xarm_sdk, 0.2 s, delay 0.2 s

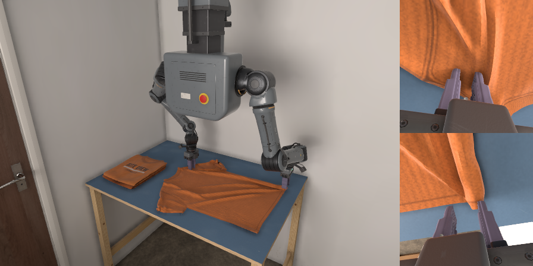R 355 -319 48, 0 0 -100, 100 1 0, 35. L 289 292 14, 0 0 -100, -99 16 0, 20. Base. Camera -1010 -651 892, 77 52 -37, 55 -83 -1
right.set_servo_cartesian([354.6, -319.1, 47.9, 179.9, 0.1, 90.5])
right.set_gripper_position(313)
left.set_servo_cartesian([289.2, 292.5, 14.4, 179.8, 0.0, -99.3])
left.set_gripper_position(184)
base.move(0.0, 0.0, 0.0)

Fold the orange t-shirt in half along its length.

right.set_servo_cartesian([325.0, -320.7, 78.0, 180.0, 0.2, 90.5])
left.set_servo_cartesian([289.1, 292.5, 11.5, 179.8, 0.0, -99.3])
left.set_gripper_position(185)
base.move(-0.2, 0.0, 0.0)
